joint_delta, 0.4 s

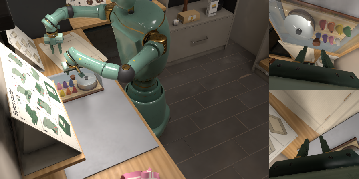R joints 96 50 -72 102 135 -130 38, 521 -263 141, 0 0 -100, -87 50 0, 36. L joints 103 28 -84 90 133 -83 -14, 533 10 157, -8 -52 -85, 99 -14 -1, 46. Torso joints 227. Base. Camera 905 1192 1084, -42 -61 -67, -82 57 0

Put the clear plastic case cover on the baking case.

L537615519613560460531500 B500500500
